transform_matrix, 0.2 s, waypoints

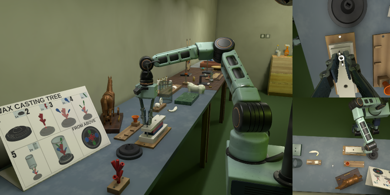R 472 -180 125, 0 0 -100, 100 0 0, 15. Base. Camera 152 875 554, 28 -92 -27, -96 -29 -1
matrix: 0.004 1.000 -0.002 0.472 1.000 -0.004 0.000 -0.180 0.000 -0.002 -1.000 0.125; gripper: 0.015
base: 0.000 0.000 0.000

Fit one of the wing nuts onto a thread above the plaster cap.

matrix: 0.003 1.000 0.000 0.472 1.000 -0.003 0.000 -0.180 0.000 0.000 -1.000 0.117; gripper: 0.009
